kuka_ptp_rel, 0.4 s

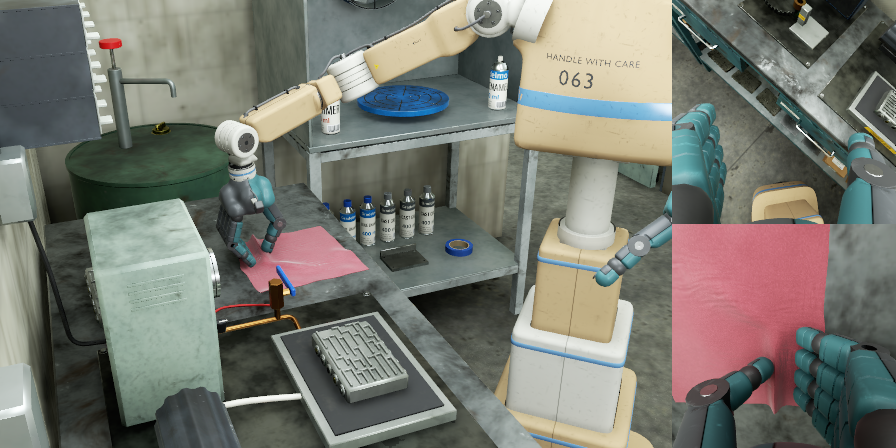R joints 1 62 63 66 -83 20, 321 -695 30, -7 6 -100, 71 -70 -9, 26, tips 0 -27 180, 43 25 183, 14 25 183, -14 25 183, -43 25 183. L joints 27 10 114 20 -103 108, 595 176 248, 53 -21 -82, -6 -98 21, 156, tips 0 97 180, 43 -93 183, 14 -93 183, -14 -93 183, -43 -93 183. Torso joints 677. Camera 1656 127 837, -82 -38 -44, -41 91 -2

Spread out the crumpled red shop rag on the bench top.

R: PTP_REL {A1 -6.78, A2 1.75, A3 8.65, A4 0.33, A5 7.02, A6 5.98}
R: GRIP(39.3)
R: SET_thumb({thumb_x 0.0, thumb_y -4.0, thumb_z 0.1})
R: SET_index({index_x 0.0, index_y 5.7, index_z -0.1})
R: SET_middle({middle_x 0.0, middle_y 3.5, middle_z 0.4})
R: SET_ring({ring_x 0.0, ring_y 5.6, ring_z 0.0})
R: SET_little({little_x 0.0, little_y 5.6, little_z 0.0})
L: PTP_REL {A1 0.09, A2 0.02, A3 -0.28, A4 0.03, A5 0.13, A6 -0.04}
